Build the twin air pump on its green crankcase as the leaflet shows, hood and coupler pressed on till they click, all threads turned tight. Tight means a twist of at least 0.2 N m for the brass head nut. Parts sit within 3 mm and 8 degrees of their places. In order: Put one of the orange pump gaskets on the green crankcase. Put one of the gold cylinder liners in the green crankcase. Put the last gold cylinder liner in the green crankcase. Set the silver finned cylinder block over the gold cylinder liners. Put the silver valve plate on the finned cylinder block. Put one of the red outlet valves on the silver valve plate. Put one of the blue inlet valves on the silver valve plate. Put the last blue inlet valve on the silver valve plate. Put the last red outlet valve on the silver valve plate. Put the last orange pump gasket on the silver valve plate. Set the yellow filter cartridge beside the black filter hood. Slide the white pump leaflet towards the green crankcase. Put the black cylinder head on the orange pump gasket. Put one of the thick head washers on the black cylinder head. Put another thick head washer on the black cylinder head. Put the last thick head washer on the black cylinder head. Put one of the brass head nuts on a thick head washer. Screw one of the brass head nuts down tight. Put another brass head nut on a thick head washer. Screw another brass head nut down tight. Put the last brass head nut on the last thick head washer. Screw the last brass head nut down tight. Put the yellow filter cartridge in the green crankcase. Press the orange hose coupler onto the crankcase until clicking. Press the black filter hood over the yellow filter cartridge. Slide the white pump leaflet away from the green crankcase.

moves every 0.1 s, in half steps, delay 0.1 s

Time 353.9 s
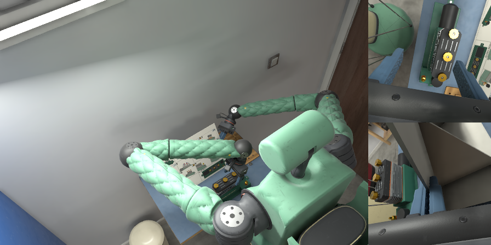C550 R518872517446549432454550573003e665805525 L530844441477596486447500585079e421769433

hold
R498496496502500501500
hold
R506492506
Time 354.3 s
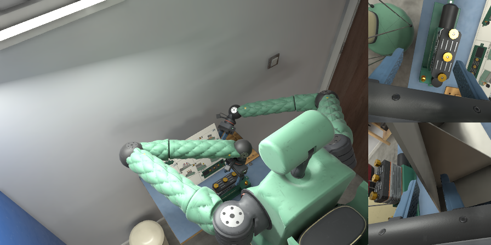C550 R518872517445550432454549574035e665805525 L530844441477596486447500585079e421769433

R518482519
R529470532500500500506
R536460539
R541452540500500500532
